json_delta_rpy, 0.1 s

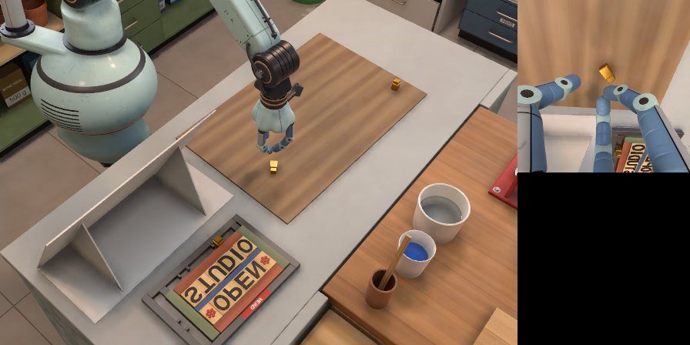R -195 -565 90, -1 0 -100, -72 -69 1, 22, tips 0 -40 147, 7 4 147, -8 4 147. Base. Camera -1023 -862 1116, 57 23 -79, 38 -93 1

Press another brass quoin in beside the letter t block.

{"arm": {"position": {"x": 0.2, "y": -1.1, "z": -0.6}, "rotation": {"roll": -1.0, "pitch": -1.7, "yaw": 8.4}}}
